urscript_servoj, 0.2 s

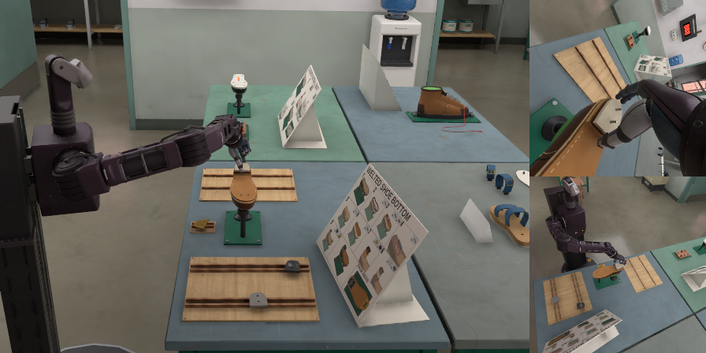R joints 105 12 -104 78 95 -43 -14, 581 103 180, 34 -10 -94, 24 97 -2, 71, tips 13 -3 104, 20 81 106, 5 81 106, -8 34 52, -18 32 48. Torso joints 599. Base. Camera 137 -1671 970, 26 87 -41, 96 -27 2
servoj([1.8352, 0.2039, -1.8152, 1.3627, 1.6587, -0.7564, -0.2475])
rq_move(31)
set_thumb([0.013, -0.003, 0.104])
set_index([0.020, 0.081, 0.106])
set_middle([0.005, 0.081, 0.106])
set_ring([-0.008, 0.034, 0.052])
set_little([-0.018, 0.032, 0.048])
set_torso([0.599])
set_base([0.000, 0.000, 0.0000])

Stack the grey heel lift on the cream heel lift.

rq_move(33)
set_thumb([0.013, -0.002, 0.104])
set_index([0.020, 0.081, 0.105])
set_ring([-0.008, 0.034, 0.056])
set_little([-0.018, 0.033, 0.050])
set_base([0.000, 0.000, 0.0001])
